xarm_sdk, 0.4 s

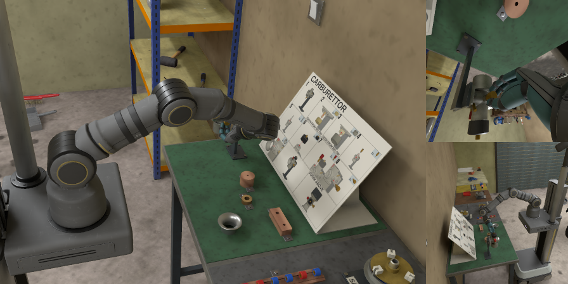R 524 254 158, 0 100 -1, -50 -1 -86, 13, tips 11 25 105, 21 50 105, 5 51 106. Base. Camera 89 -865 903, 27 78 -56, 95 -29 6
arm.set_servo_cartesian([524.0, 253.6, 157.5, -90.5, 30.3, -0.1])
arm.set_gripper_position(141)
arm.move_thumb(11.2, 24.6, 104.9)
arm.move_index(21.0, 49.8, 105.4)
arm.move_middle(5.2, 51.4, 105.8)
base.move(0.0, 0.0, 0.0)

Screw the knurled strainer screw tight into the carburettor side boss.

arm.set_servo_cartesian([523.7, 254.9, 159.1, -89.4, -12.6, 0.3])
arm.set_gripper_position(283)
arm.move_thumb(12.2, 20.2, 104.8)
arm.move_index(21.0, 60.4, 105.5)
arm.move_middle(5.3, 58.2, 105.7)
